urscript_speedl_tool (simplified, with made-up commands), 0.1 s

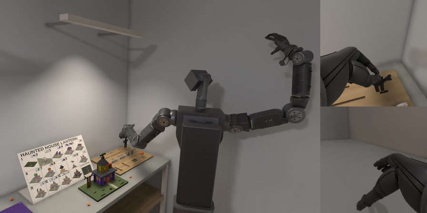R 622 -142 1185, -16 6 99, -45 -89 -2, 81, tips 13 -10 103, 18 89 104, 3 90 105, -11 90 102, -24 88 86. L -281 685 1733, 23 85 48, 89 2 -45, 0, tips 13 -31 104, 15 -44 105, 6 -37 58, -8 -33 52, -18 -33 47. Base. Camera 818, 1 21 98, 100 -6 0

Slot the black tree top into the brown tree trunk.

right: speedl(in_tool([0.000, 0.000, 0.000, 0.00, 0.00, 0.00]), a=5)
right: rq_move(0)
right: set_thumb([0.000, 0.000, 0.000])
right: set_index([0.000, 0.000, 0.000])
right: set_middle([0.000, 0.000, 0.000])
right: set_ring([0.000, 0.000, 0.000])
right: set_little([0.000, 0.000, 0.000])
left: speedl(in_tool([-0.136, -0.019, -0.179, 0.35, -0.10, -0.49]), a=5)
left: rq_move(255)
left: set_thumb([0.000, 0.000, 0.000])
left: set_index([0.000, 0.000, 0.000])
left: set_middle([0.000, 0.000, 0.000])
left: set_ring([0.000, 0.000, 0.000])
left: set_little([0.000, 0.000, 0.000])
set_base([0.000, 0.000, 0.00])
